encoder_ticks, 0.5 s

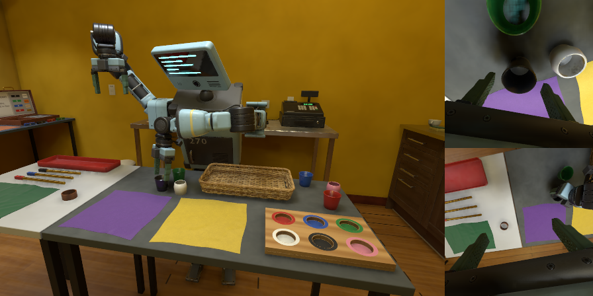R joints 29 137 32 97 142 -104 29, 374 -339 406, 0 0 -100, 0 100 0, 110. L joints 130 -6 -96 94 -89 78 -122, 405 -139 70, 12 -10 -99, 66 75 0, 80. Torso joints 351. Base. Camera 1232 221 435, -95 -12 -27, -13 99 1
2374,3612,2417,3148,3668,867,2378,110,3523,1980,959,3114,1030,2940,665,80,351,0,0,2048

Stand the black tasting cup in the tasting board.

2374,3612,2417,3148,3668,867,2378,110,3500,1975,937,3111,1007,2922,670,80,351,0,0,2048
